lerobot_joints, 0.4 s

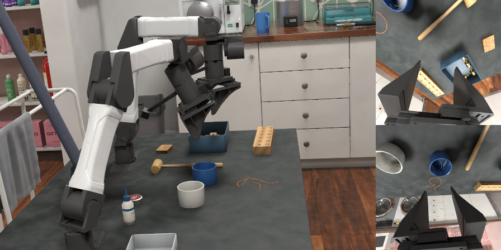R joints 59 31 58 75 109 48, 306 65 147, 41 5 -91, -15 99 -1, 52. L joints 3 8 85 86 90 40, 333 257 168, 1 -1 -100, -61 79 -1, 75. Camera 420 -1452 612, -8 96 -28, 99 6 -8
{"right_j1.pos": 59.1, "right_j2.pos": 31.4, "right_j3.pos": 58.2, "right_j4.pos": 74.8, "right_j5.pos": 108.7, "right_j6.pos": 47.9, "right_grip.pos": 69, "left_j1.pos": 2.7, "left_j2.pos": 8.5, "left_j3.pos": 84.8, "left_j4.pos": 86.4, "left_j5.pos": 89.5, "left_j6.pos": 40.2, "left_grip.pos": 100}

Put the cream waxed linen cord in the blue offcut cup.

{"done": true}
